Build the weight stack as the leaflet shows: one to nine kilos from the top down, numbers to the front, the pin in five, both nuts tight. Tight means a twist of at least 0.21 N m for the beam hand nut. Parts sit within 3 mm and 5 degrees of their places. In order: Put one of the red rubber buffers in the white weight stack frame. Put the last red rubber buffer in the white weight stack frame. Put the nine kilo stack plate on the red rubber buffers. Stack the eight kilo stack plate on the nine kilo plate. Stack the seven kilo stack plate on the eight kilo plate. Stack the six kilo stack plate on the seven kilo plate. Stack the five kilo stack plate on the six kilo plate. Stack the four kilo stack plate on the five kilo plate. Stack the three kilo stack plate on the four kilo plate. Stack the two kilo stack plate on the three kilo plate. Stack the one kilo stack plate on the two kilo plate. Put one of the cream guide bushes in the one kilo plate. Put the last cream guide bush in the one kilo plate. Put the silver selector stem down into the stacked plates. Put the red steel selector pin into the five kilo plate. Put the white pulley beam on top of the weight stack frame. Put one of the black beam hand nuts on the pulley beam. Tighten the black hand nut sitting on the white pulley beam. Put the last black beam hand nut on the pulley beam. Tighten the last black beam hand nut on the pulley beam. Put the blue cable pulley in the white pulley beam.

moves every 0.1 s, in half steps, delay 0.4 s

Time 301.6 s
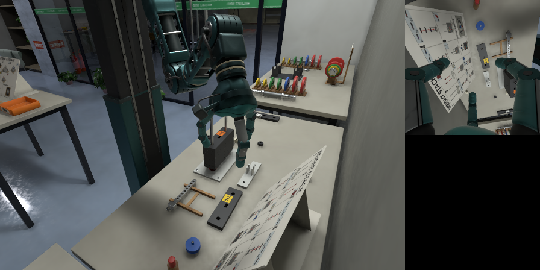C531 R509575358500600503479497598100t500442652i550529652m450529652e478553422

R504602547499510502500
R501602547497512500500
R501602547497512500500
R503602545497510500500
R501602547497508500500
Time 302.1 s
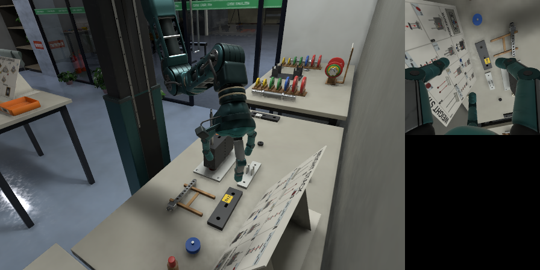C531 R510592364500600503487497599100t500442652i550529652m450529652e475558432

R500600546497508498500
R501594541497508498500
R501584534498506499500
R500568523498504499500
R500550510
